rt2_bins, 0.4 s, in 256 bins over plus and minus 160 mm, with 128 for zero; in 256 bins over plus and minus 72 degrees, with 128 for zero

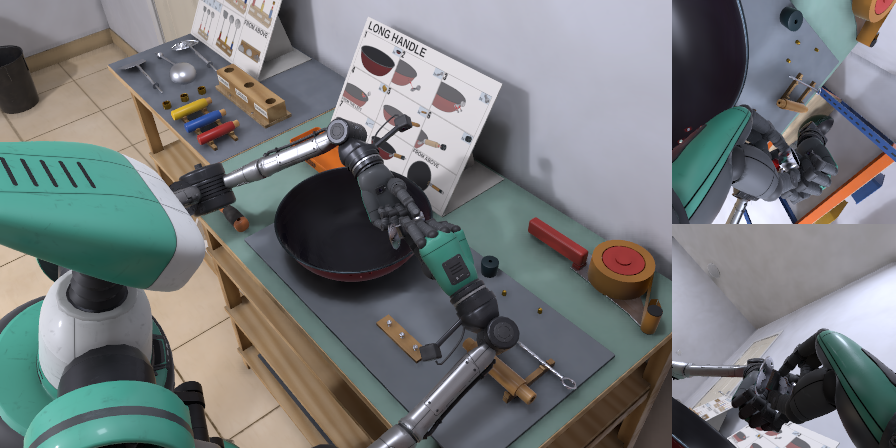R 587 62 206, -14 97 -17, -20 14 97, 10, tips 15 29 124, 15 65 125, 6 45 63, -10 43 56, -22 42 51. L 610 78 208, 8 -97 21, -20 19 96, 12, tips 15 -27 124, 15 -64 125, 7 -44 67, -10 -40 59, -21 -40 53. Base. Camera 298 -659 952, 17 71 -68, 95 -30 -8

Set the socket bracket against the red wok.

0 128 128 128 128 128 128 213 127 116 131 127 140 131 128 128 128 128 128 128 128 128 128 128 128 128 128 128 128 255 128 128 128 128 128 128 128 127 125 128 127 126 127 126 126 128 128 128
